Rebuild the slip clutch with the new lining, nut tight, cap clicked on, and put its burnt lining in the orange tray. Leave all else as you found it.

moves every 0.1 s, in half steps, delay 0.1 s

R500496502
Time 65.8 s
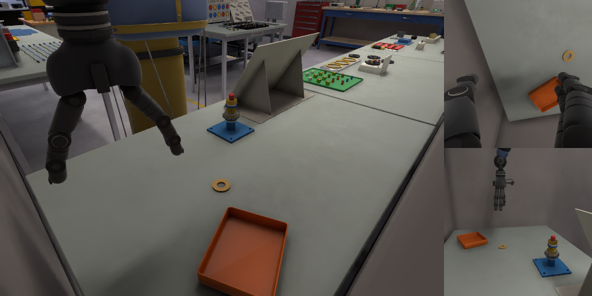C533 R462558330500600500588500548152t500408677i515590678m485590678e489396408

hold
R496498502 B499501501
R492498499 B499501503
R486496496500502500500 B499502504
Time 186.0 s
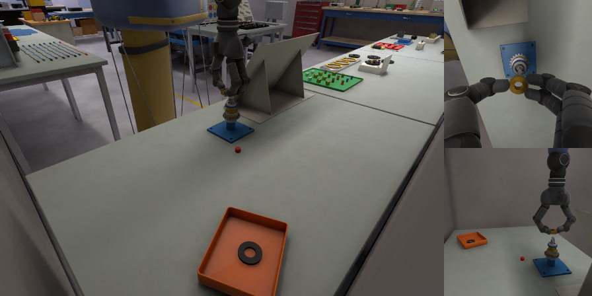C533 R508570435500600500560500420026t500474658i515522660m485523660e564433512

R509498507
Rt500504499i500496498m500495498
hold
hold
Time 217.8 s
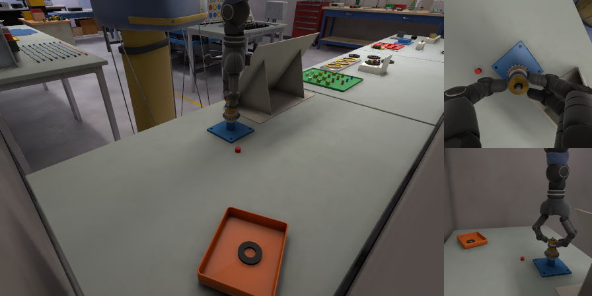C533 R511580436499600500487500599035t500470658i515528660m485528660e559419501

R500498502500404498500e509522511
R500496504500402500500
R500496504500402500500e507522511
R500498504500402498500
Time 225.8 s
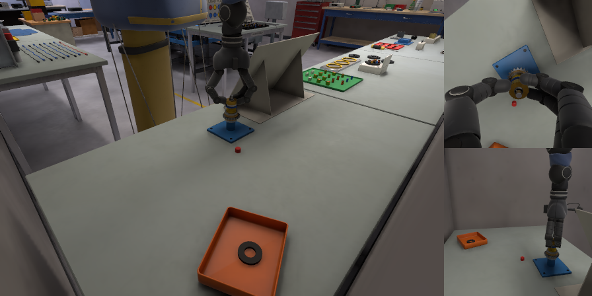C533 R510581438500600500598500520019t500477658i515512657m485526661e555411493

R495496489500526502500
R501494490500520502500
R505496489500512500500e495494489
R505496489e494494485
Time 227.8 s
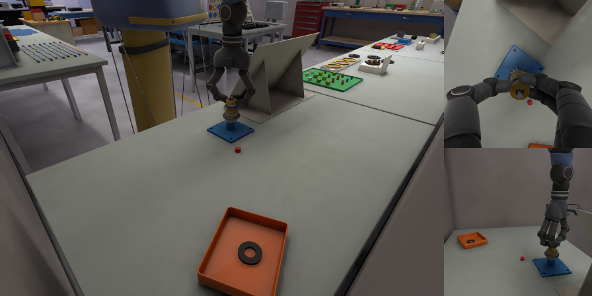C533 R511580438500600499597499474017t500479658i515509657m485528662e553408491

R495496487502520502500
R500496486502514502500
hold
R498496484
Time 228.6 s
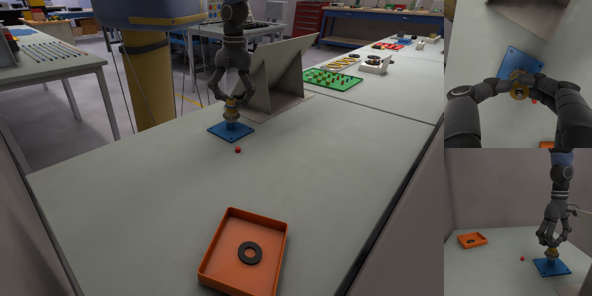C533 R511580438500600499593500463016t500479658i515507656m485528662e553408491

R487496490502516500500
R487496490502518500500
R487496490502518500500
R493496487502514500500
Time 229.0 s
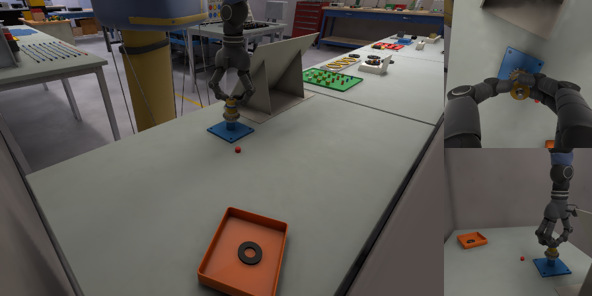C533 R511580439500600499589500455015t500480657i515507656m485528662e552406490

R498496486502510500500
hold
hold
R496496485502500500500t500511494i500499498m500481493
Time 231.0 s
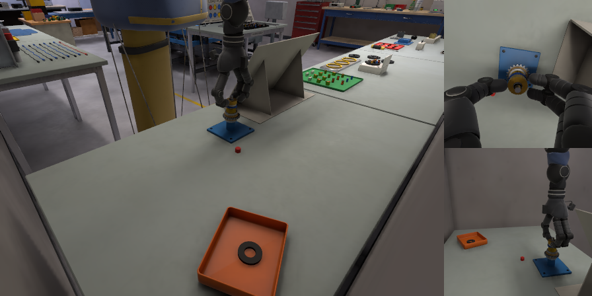C533 R511580436500600500564500577035t500470658i515528660m485528660e557414496

R498498504500502500500t500501500i500498500m500497500
R498496504500504502500t500504500i500495500m500495500
R500496504500506502500m500495500
R500496502500506500500t500504500i500495500m500495500
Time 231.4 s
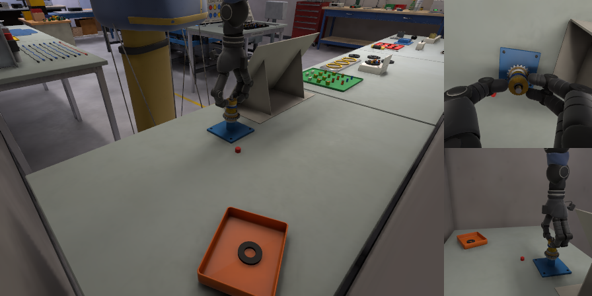C533 R511580436500600500566500575030t500472659i515525660m485525660e557415496

R498498502500508500500t500498500i500495500m500495500e495498487
R494498499498512500500t500499500i500499500m500499500
R492498497498520500500t500506497i500495498m500495497
R491498495500526500500t500513494i500490495m500490494
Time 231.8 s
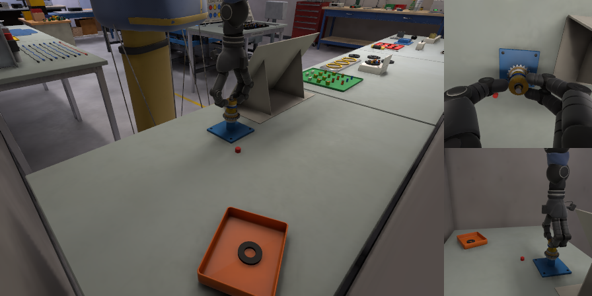C533 R511580436500600500571500570029t500472659i515523660m485523661e556414495

R490498497500526500500t500517491i500486493m500484492
R492498497500524500500t500514493i500486493
R498496502498518500500t500514493i500485493m500482492
R504496504498510500500i500485494
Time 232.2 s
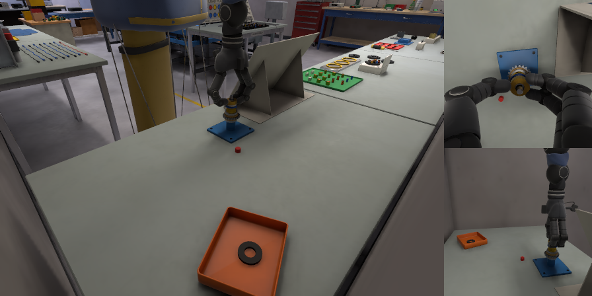C533 R510580436500600501582500557024t500477657i515522659m485524660e555413493

R504496504
R502496504500504500500
hold
hold
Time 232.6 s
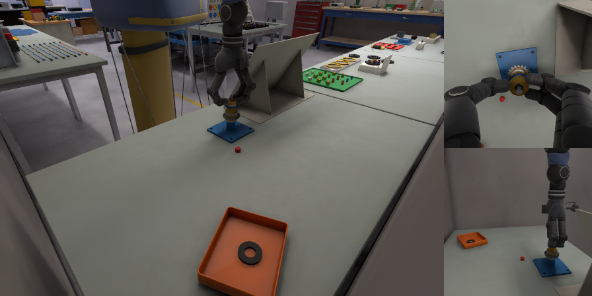C533 R510580436500600500584500555023t500476657i515521659m485523660e555413494

hold
hold
R494496499500520500500
R488498499500540500500
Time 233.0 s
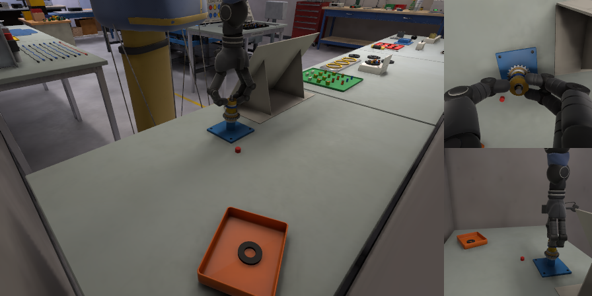C533 R510580436500600500584500554023t500475657i515521659m485522660e555413494

R488498499498550502500e492492479
R490496501498548502500e492492483
R492498499500532500500
hold
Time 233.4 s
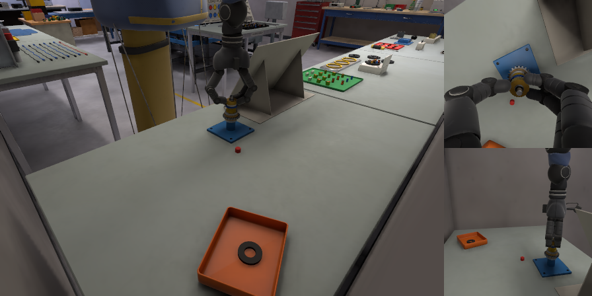C533 R510580437500600500597500525023t500477657i515519659m485525661e554410492

Ri500490495m500479491
hold
R492496495500504502500
R492496495500514502500
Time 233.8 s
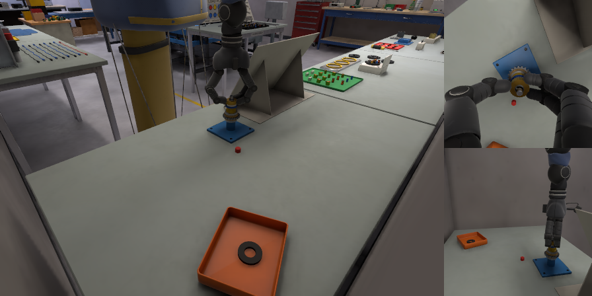C533 R510580437500600500597500523023t500477657i515519659m485526661e554410491

R492498497500524500500
R490498497500530500500
R490496497500530500500
R490496497500520502500
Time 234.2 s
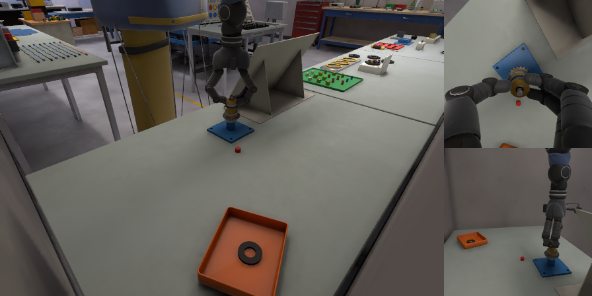C533 R510580437500600500600500508022t500478657i515519659m485526661e554410491

hold
Rt500512494m500477489
R492498495500504500500
R491498495500506500500
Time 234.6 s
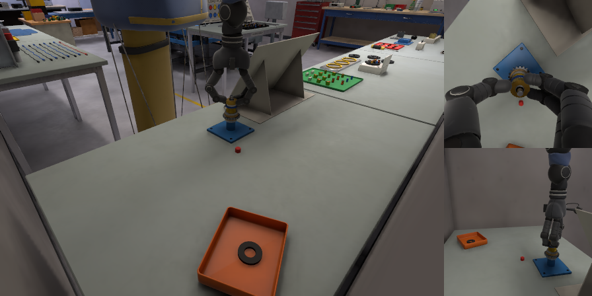C533 R510580437500600500600500503022t500478657i515519659m485526661e554409491

R490496497500514500500
R492496497500526500500t500513493i500489494m500480492
R492498497500532500500
R490496497500530500500
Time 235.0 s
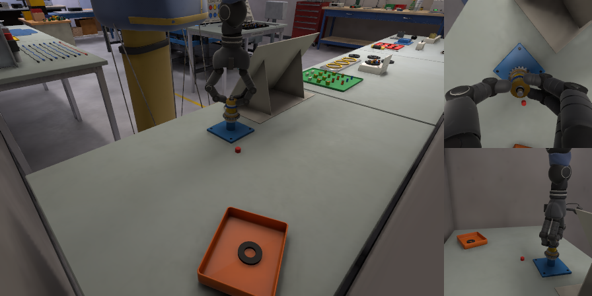C533 R510580437500600500600500492022t500478657i515517659m485527661e553409491

R491496495500520502500
R491496493500510502500
R491496493
hold
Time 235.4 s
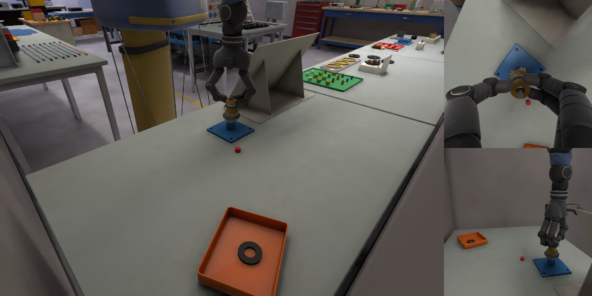C533 R510580438500600500598500482020t500479656i515516658m485528661e553409491

R491496493t500509496i500494497m500483494
R497496492t500503499i500498499m500494499
R503496490t500499500i500501500m500500501
Rt500498500i500502500m500502500
R501494490t500498500i500504500m500503500
R501474492t500497500i500505499m500504499
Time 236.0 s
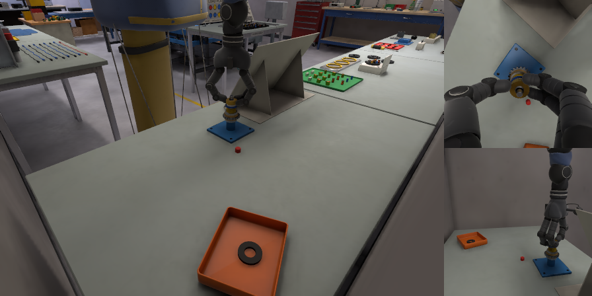C533 R510580438500600500598500482024t500476657i515516659m485529662e553409492

R501450488t500494501i500512501m500504499e482456498
R502428478t500494501i500510499m500500499
R502426460t500497501m500497499
R508452432i500502500
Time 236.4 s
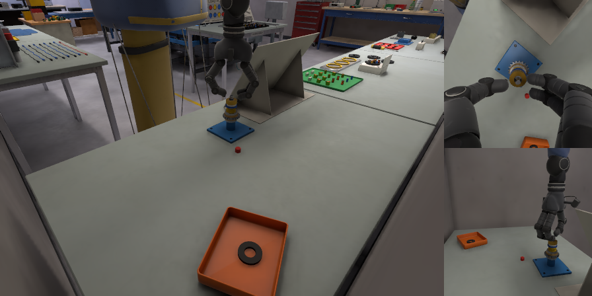C533 R511572434500600500598500481036t500471658i515527659m485532661e550400492

R512486407
R514516397
R513534401e485542414
R508558426i500499501
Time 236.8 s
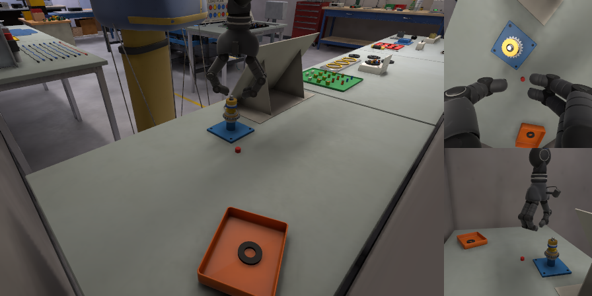C533 R513567417499600500598501481037t500470658i515529659m485529660e546399482

R505580456
R502594484
R500594500
R499574506
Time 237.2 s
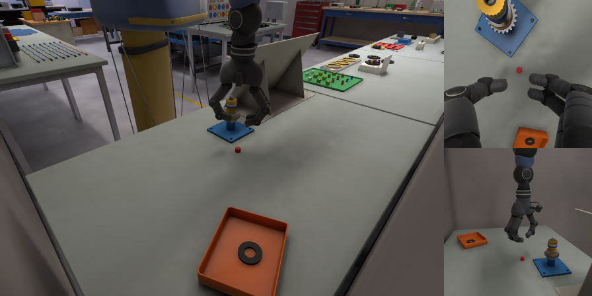C533 R515584405499600501598501481036t500470658i515528660m485529660e547413469

R498546504
R498520504
hold
hold
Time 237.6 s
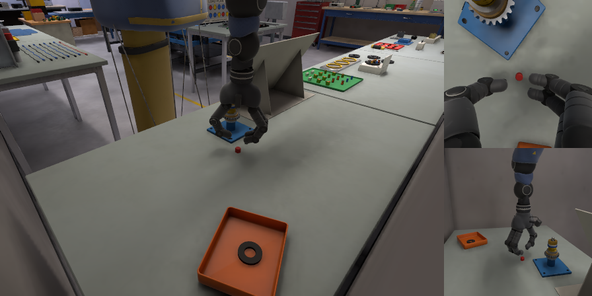C533 R515595405499600500598501481036t500470658i515528660m485529660e548423466

hold
R500512502t500504500i500496500m500495500e510532503
R500528500t500505500i500495500e521562512
R500540502i500495500m500495500e517566506
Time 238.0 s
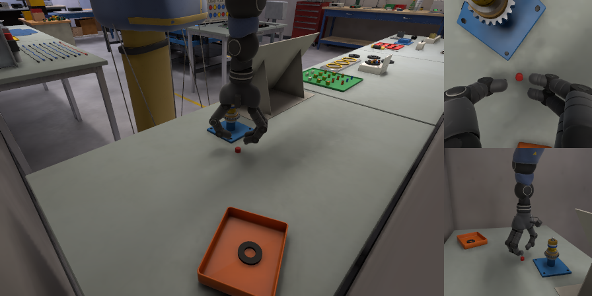C533 R515596405500600500598500481035t500471658i515528660m485528660e549425467

R500538502t500503500i500496500m500496500
R498532502t500502500
R498520502t500498500i500499500m500499500
R500508502t500501499i500497499m500497499
